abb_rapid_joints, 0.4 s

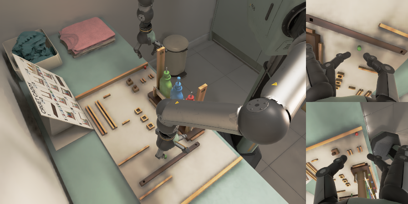R joints 97 32 -119 93 -64 4 -45, 551 -195 155, 1 1 -100, -96 -28 -1, 51, tips 0 -35 145, 23 100 132, 0 34 147, -23 102 129. L joints 90 49 -123 95 -56 -2 1, 494 324 72, -2 -2 -100, 70 72 -3, 31, tips 0 25 145, 23 -102 129, 0 -24 146, -23 -99 132. Torso joints 845. Base. Camera 569 718 949, -3 -60 -80, -100 7 -1
T_ROB_R: MoveAbsJ [97.2,32.1,-118.5,93.3,-64.3,4.3,-45.2], vmax, fine, tool0;
T_ROB_R: g_MoveTo 50.7;
T_ROB_R: Set_thumb [0.0,-34.9,145.0];
T_ROB_R: Set_index [23.0,99.9,131.6];
T_ROB_R: Set_middle [0.0,33.5,146.7];
T_ROB_R: Set_ring [-23.0,102.4,128.9];
T_ROB_L: MoveAbsJ [89.6,49.1,-123.3,95.3,-56.4,-1.7,0.9], vmax, fine, tool0;
T_ROB_L: g_MoveTo 31.0;
T_ROB_L: Set_thumb [0.0,25.2,144.7];
T_ROB_L: Set_index [23.0,-102.3,129.2];
T_ROB_L: Set_middle [0.0,-23.5,146.4];
T_ROB_L: Set_ring [-23.0,-99.1,132.3];
Set_torso [844.9];
Set_base [0.0,0.0,0.0];

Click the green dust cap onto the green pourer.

T_ROB_R: MoveAbsJ [97.1,32.0,-118.6,93.3,-64.3,4.3,-45.2], vmax, fine, tool0;
T_ROB_R: g_MoveTo 51.4;
T_ROB_R: Set_thumb [0.0,-35.3,145.0];
T_ROB_R: Set_index [23.0,103.1,128.5];
T_ROB_R: Set_middle [0.0,34.1,146.7];
T_ROB_R: Set_ring [-23.0,102.5,128.8];
T_ROB_L: MoveAbsJ [89.3,48.8,-123.3,94.7,-56.6,-1.4,1.0], vmax, fine, tool0;
T_ROB_L: g_MoveTo 31.1;
T_ROB_L: Set_index [23.0,-102.2,129.6];
T_ROB_L: Set_middle [0.0,-23.1,146.3];
T_ROB_L: Set_ring [-23.0,-103.2,128.4];
